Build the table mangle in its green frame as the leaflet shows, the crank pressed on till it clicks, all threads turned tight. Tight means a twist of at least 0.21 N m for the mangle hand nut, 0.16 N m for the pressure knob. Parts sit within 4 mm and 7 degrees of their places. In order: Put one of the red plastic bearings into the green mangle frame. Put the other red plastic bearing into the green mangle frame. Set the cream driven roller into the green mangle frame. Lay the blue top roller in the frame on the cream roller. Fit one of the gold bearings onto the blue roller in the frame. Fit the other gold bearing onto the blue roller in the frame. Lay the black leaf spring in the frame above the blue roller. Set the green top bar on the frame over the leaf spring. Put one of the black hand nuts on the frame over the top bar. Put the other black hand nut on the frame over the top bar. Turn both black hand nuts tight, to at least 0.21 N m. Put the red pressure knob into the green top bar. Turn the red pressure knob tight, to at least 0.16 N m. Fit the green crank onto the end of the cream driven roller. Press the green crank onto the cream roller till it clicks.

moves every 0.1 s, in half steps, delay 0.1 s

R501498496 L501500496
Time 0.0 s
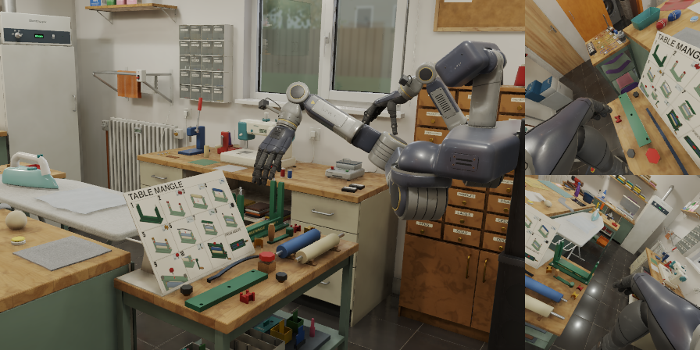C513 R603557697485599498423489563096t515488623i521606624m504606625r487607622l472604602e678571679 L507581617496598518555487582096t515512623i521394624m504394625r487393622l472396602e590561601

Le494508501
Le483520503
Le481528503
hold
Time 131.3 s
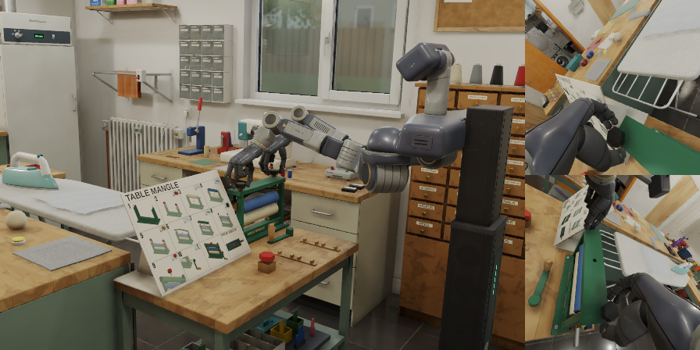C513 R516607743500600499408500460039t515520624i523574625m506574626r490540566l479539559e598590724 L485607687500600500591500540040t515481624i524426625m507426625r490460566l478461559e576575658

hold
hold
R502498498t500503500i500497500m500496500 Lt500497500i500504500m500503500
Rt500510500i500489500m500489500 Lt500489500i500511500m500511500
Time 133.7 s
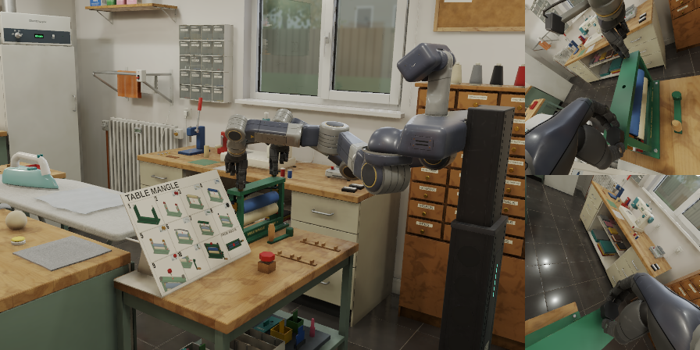C513 R516607743500600499504501600024t513527624i523566625m506566625r490542556l478542551e587591711 L486607687500600500497500400024t518473624i524434625m507434624r490458556l478459551e558560653

hold
R500496500500500500500
Rt505523493i499489497m500490496r500501500 L498498498t498479493i498510497m499508497
R498498498500498498500t502509498i500496499m500496499 L498498498500498500500t499492498i499504499m500503499
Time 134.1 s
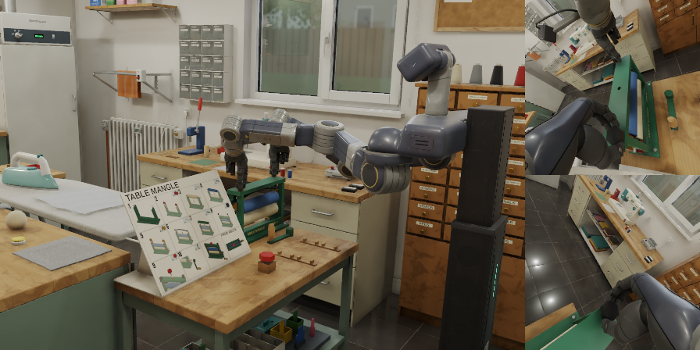C513 R516607743500600500509500600024t514527624i523566625m506565625r490542556l478542551e585589709 L486607687501600500491500400024t518473624i524434625m507433624r490457555l478459551e554559651

R498498500500494500500t500499500i500501500m500501500r500499500 L498498498500494500500t500501500i500499500m500499500
R498498500500488500500t500498500i500502500m500502500r500499500 L498498498500488500500t500502500i500498500m500498500
R500498498498478500500t500498500i500503500m500503500 L498498498500478500500t500503500i500497500m500497500
R500500498498448498500t501497500i500504500m500504500 L500500498498448500500t500503500i500496500m500496500
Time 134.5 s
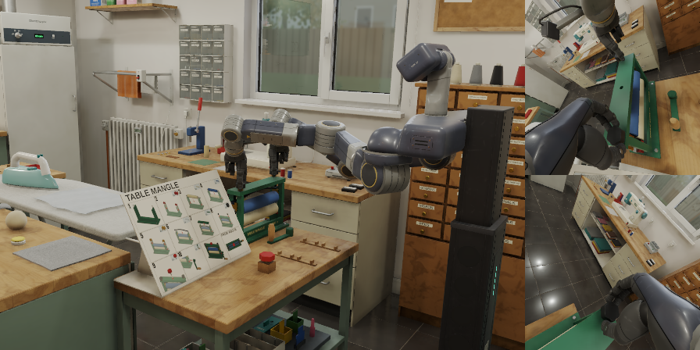C513 R515607743500600500503500600029t513524624i524568625m506568625r490542556l478542551e585590709 L485607687501600500498500400029t518476624i524431625m506432625r490457555l478459551e556559652

R502500498500414500500t501494500i500505500m500506500r500498502l500499501e550542542 L504500499498416500500t498505500i500495500m500496500r500501502l501502502e581508523
R506498499500398500500t501496500r500499506l501498505 L506498499498398500500t498504500r500502506l501502505
R508498499500396500500t501498500r500499505l500498504 L506496499498396502500t498502500i499498500m500498500r500502504l500501504e590528518
R502498498498400500500i500501500l501498504 L502498498498400502500r500502507l500501503
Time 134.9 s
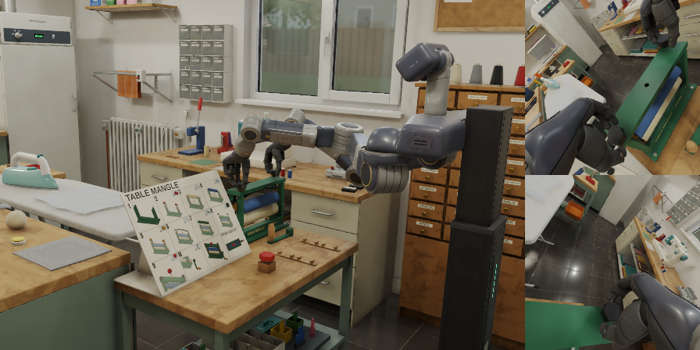C513 R516607743501600500443500582039t514519624i524573625m506573625r490540560l478540554e595598717 L485607687501600500557499418038t517480624i524426625m506427625r490458559l479461554e571561657

R498500498498404500500r500500502l500499504 L500500498500404500500t499500500l500500502
R498498498500408502500r500500502 L498500498500408500500r500501505
R500500498500408502500r500500502 L500500500500408500500r500500502l501500502e508542501
R502498498500408500500r500500502l501500502 L502500500500406500500
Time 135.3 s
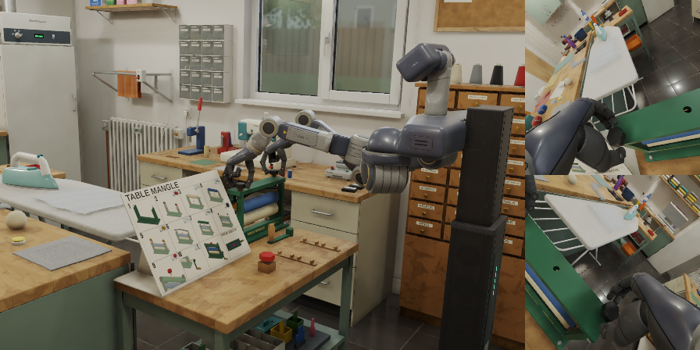C513 R516607743500600500403500525040t515519624i524573625m506574625r490540563l478539558e602601722 L485607687501600500597499475039t516480624i524426625m506427625r490460565l478461557e583571659

R502498498500404500500r500500502 L502498498500404500500r500500501l500500502
R501498496500414502500r500500502 L499500496500412502500l500500502
R499498496500450502500 L497500493500448502500
R501498494500482500500
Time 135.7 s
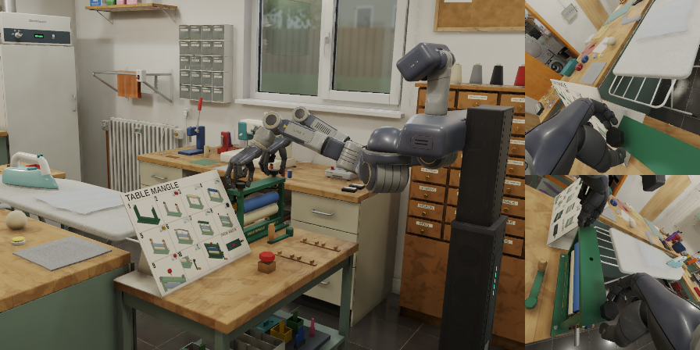C513 R516607743500600500407500462040t515519624i524573625m506574625r490540565l479539560e599592724 L485607687500600499593500538039t516480624i524426625m506427625r490460566l478461559e577576658

hold
L504496499
hold
hold
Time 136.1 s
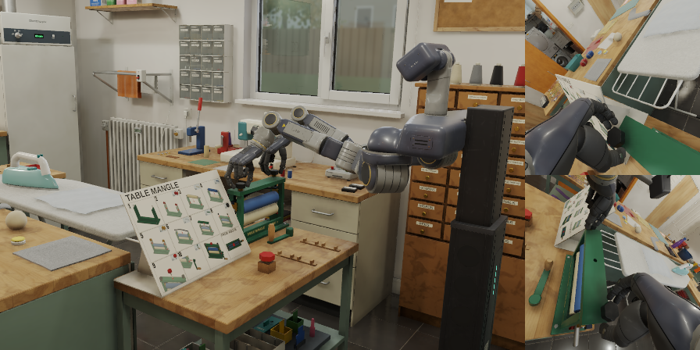C513 R516607743500600500409500459040t515519624i524573625m506574625r490540566l479539560e598590724 L486607687500600500592500540039t516480624i524426625m506427625r490460566l479461559e576576658

L500500498
hold
hold
Rt500506500i500495500m500494500 Lt499495500i500505500m500505500
Rt500503500i500497500m500498500 Lm500505501
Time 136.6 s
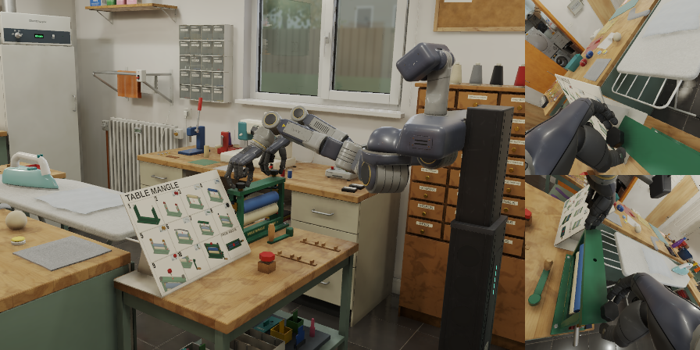C513 R516607743500600500409500459039t515519624i524573625m506574625r490540566l479539560e598590724 L486607687500600500592500540039t516480624i524426625m506427625r490460566l479461559e576576658

Rt501510499i500496500m500496499r500500499l500500499 Lt500492499i500503500m500503500r500500499l500500499
Rt500504500i500496500m500495500r500500501l500501500 Lt500501500i500503500m500503500l501500500
Rt500504500i500495500l500501500 Li500504500m500505500
Rt500498500i500498500m500496500 Ll500500501
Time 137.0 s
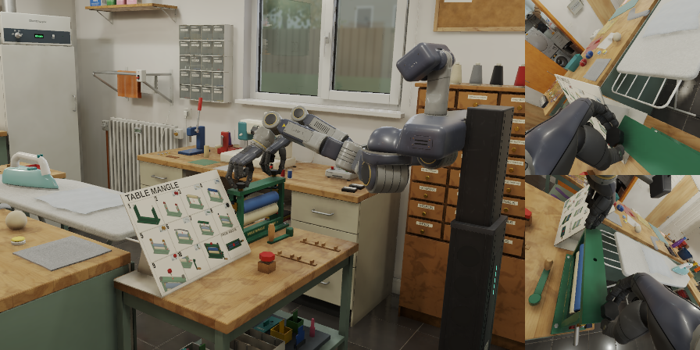C513 R516607743500600500409500459028t515525624i524569625m506568625r490540566l479539559e599590724 L486607687500600500592500540030t515477624i524431625m506432625r490460566l479461559e576576658

Rt501509498i499496499m500497498r500500499l500500499 Li500504500m500499500
Rt502521494i499492498m500493497r500500497l500500497 Lt501493499i500502499m500503498
Rt503530489i498488496m500489495 Lt501484497i499505498m500506497r500500497l500500497
Rt503528490r500500497 Lt501484496i499506498m500508497l501500497
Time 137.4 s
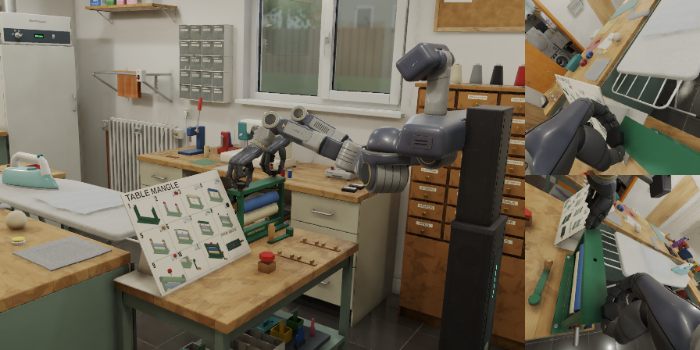C513 R516607743500600500409500459026t515526624i524567625m506567625r490540564l479540558e598590724 L485607687500600500592500540028t515477624i524434625m506434625r490460566l478461560e576576658

R501498496500514500500t503528490i498486496m499488495r500500497l501501498 L502498498500512500500t501483496i499508498m499509497r500500497e504490503
R501498496500550500500t503522493i499488497m499490496l501501498 L500498498500550498500i499509498r500500497l501499497
R501498496502584500500t503519494i499490497m499492497r500500497l501501498 L500498498502584498500t501483496i499509498m499510497
R501498496502596500500t503521494m500491497r500500497l500500498 L503498496502594500500t501481495i499509498m500510497r500500497
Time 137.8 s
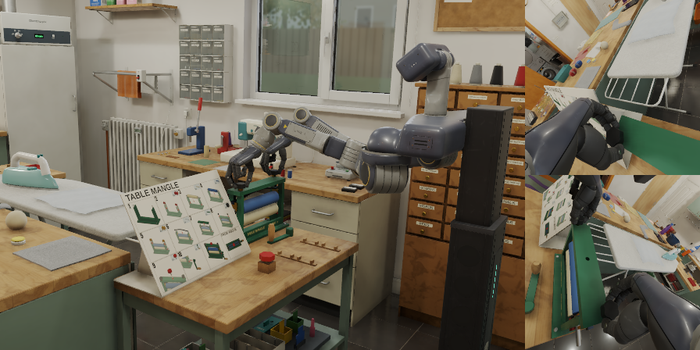C513 R516607743500600500401500483025t514527624i524567625m506566625r490540561l479541555e600594724 L486607688502600500599498516025t515475624i524435625m506434625r490460561l479460556e579575658

R499498496500594500500t504523493i498488497m500490497l500500498e505524493 L501498496500594502500t501478493i498510497m500511496r500500497l500500498e512460500
R499498496500592500500t504526491i498486496m500489496r500501497l500500498 L501500496500594502500t501476492i498512496m500513495l500500498e490456498
R498498498500592500500t504528490m500488495l500500498 L501500496500592500500t501474492i498513496r500499498l500500498e462488498
R498498498500596500500 L499500496500594500500t500480494i499510497m500511496r500499498l500499498e438504496
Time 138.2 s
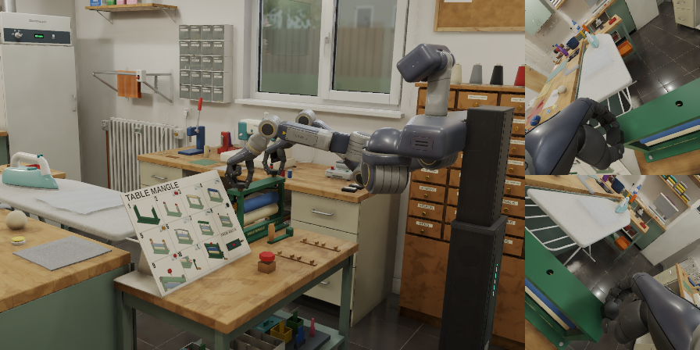C513 R516607743500600500414500551024t514527624i525567625m506566625r491541558l479541553e602601722 L486607687501600500586499449024t516474624i523435625m505435625r490460558l479460553e583568658

R498498498500602498500t505528490r499501499l500501499 L499500496500604500500t500482495i499509497m501509496
R498498498500608498500 L499500496502610500500t500479494i498510497m500510496r499499499
R498498500500612498500 L498500498502612498500t500476492i498511496m500511495l500499499
R500496500502598498500m500489496r500501499l500500499 L499498496502598500500t500474491i498512496m500512495r499498499e396484468
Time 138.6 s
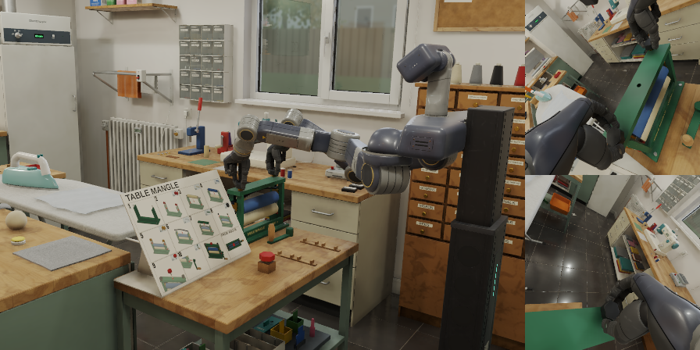C513 R516607743500600499474501596024t514527624i525566625m506566624r490542557l478542551e593597716 L486607687501600500526500404024t516475624i524436625m506436625r490459557l478459551e567566656

R500496498502556498500 L499498496502556500500
R502496498500520500500 L500498498500518500500t498474491
Li498513496
R502496500500500500500t508528490i497488496m499488495 L500498498
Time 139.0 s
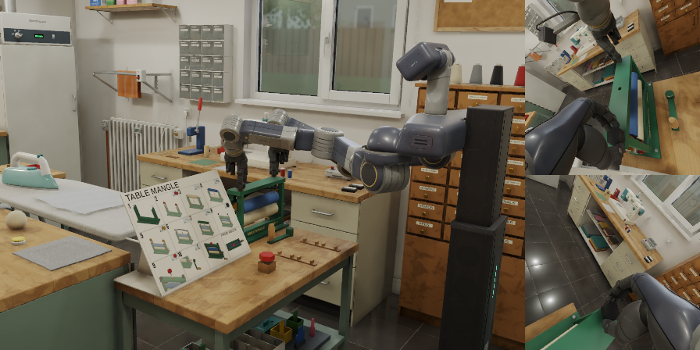C513 R516607743500600500509500600024t513527624i525565625m506566625r490543556l478542551e585589709 L486607687501600500491500400024t517474624i524435625m506436625r490458556l478458551e554564652

Rt505519495i498492498m499492497 Lt498483495i499508497m500508497
R500498500500496500500t501505499i500498499m500498499 L500500498498498500500t500496499i499502499m500502499
R502498500500492500500t499499500i501501500m501501500 L500500498498494500500t500501500i500499500m500499500
R502498498500486500500t500498500i501502500m501503500 L500500498498486500500t500502500i500498500m500498500
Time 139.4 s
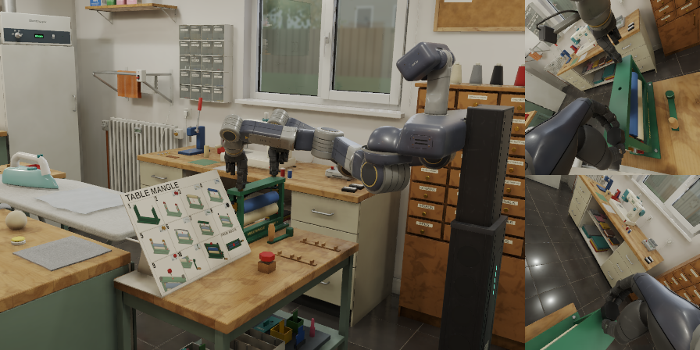C513 R516607743500600500507500600026t513526624i525566625m506567625r490543556l478541551e585589709 L486607687501600500492500400026t517476624i524434625m507435625r490458556l478458551e554564652

R500498498500472500500t500498500i500504500m500504500 L501500496500470500500t500503500i500496500m500497500
R500500498498438498500t500496499i500505500m500505500r500500501l500500501 L501500496498436500500t500504500i500494500m500494500r500500501l500500501
R504500499498408500500t501494500i499505500m500505500r500500503l500499503 L504500499498408500500t499504500i499494500m500494500r500500503l500502504e583514525
R506500501498396500500t502496500i499504500m500503500r500499504l501497504e560542546 L506498501498398502500t498502500m500495500r500501504l500501503
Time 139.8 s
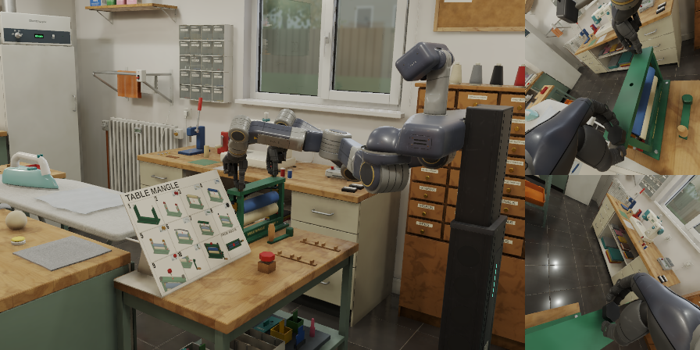C513 R515607743501600500473500596035t513522624i525571625m506572625r490542556l478541551e589593713 L485607687501600500527499404035t517479624i524429625m507430625r490458556l478458551e561566655

R506498501500396500500t502499500r500498507l501498505 L506496499498396502500r500502507l501502505
R502498498500398502500r500499504l500499503 L502498498500398502500r500500504l500500503
R499500496498402502500t501501500r500500504l500500502 L498500498500402502500r500499504l500500503
R498500498498404500500r500500502l500500502 L498500498498404500500r500500502l500500502e520536499
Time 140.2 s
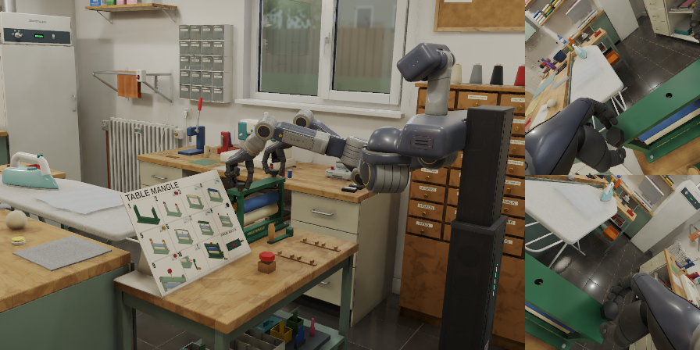C513 R516607743500600500414500551039t515520624i524574625m506574625r490541563l478539556e600601721 L486607687501600500586499449039t515481624i523426625m507426625r490459563l478460557e579572658

R500498498500404500500r500500502 L500500498498404500500r500500502
R502498498500402502500r500500502l501500502 L500498498500402500500r500501501l501500501
R502498498500402502500l501500502 L500498498500402500500r500501501l501500501
R501498496500430502500r500499501 L501500496500430502500e458492497
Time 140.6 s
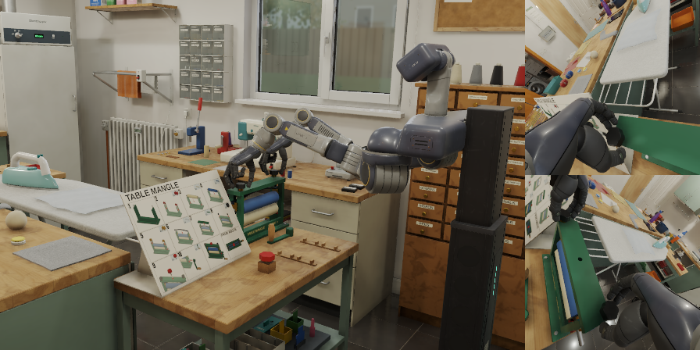C513 R516607744500600500402500481039t515520624i524574625m506574625r490541565l479539558e602596724 L486607688501600500598499519039t515481624i523426625m507426625r490459565l478460558e580579658

R499498494500470502500l500500501 L499500494500468502500r500501501
Ll500501501
L503496496
hold
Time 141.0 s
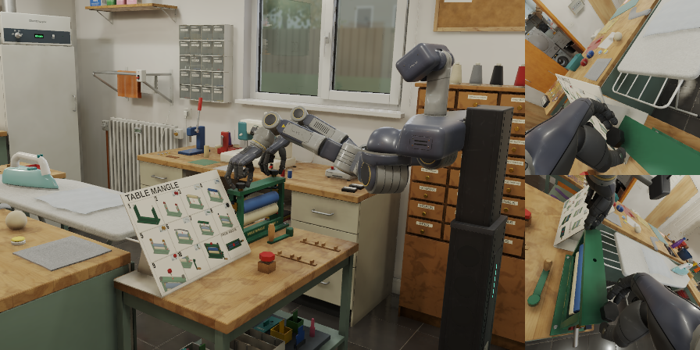C513 R516607743500600499409499459039t515520624i524574625m506574625r490540566l479539560e599590724 L486607687500600499591500541039t515481624i523426625m507426625r490460566l478461559e575578658

hold
Rt500505500i500495500m500495500 Lt500494500i500505500m500505500
Lt500492500i500508500m500508500
Rt500508499i499497500m500496499r500500499l500500499 Lt500492499i500503500m500503499r500500499l501500499
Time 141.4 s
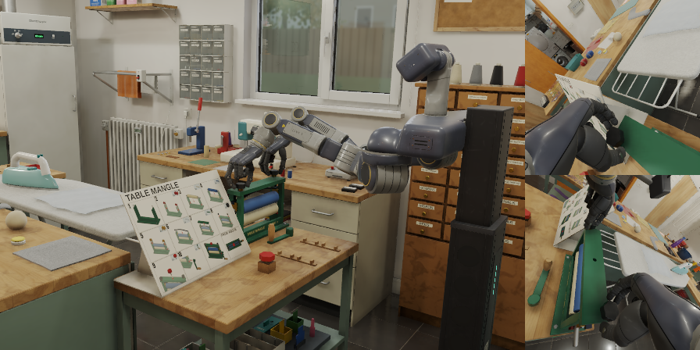C513 R516607743500600499409499460034t515522624i524571625m506572625r490540566l479539560e599590724 L486607687500600499591500541034t515478624i523429625m507429625r490460566l478461560e575578658

Rt500503500i500497500m500497500r499500500l501500500 Lt500501500i500502500m500503500r500499500l501500500
Rt500498500i500496500m500496500 Li500503500m500500501
Rr500500501 Lm500499500
Ri500501500m500499500 Li500504500m500498500
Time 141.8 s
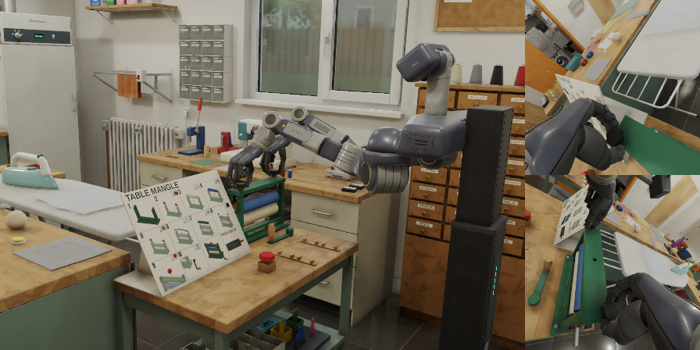C513 R516607743500600499408499460029t515524624i524568625m506567625r490540566l479539560e599590724 L486607687500600499591500540030t515477624i524433625m507432626r490460566l479461560e575578658

Rt501511498i499496499m500497499r500500499l500500499 Lt500494499i500501500m500504499
Rt502522495i499491498m500492497r500500497l500500497 Lt501485497i499504499m499508498r500500497l500500498
Rt502525493i499489497m500490496 Lt501487497l501500497
R501498496500512500500i498488497m500489496r500500497l501500497 L500500498500512500500t501487497i499506498m500506498r500500497
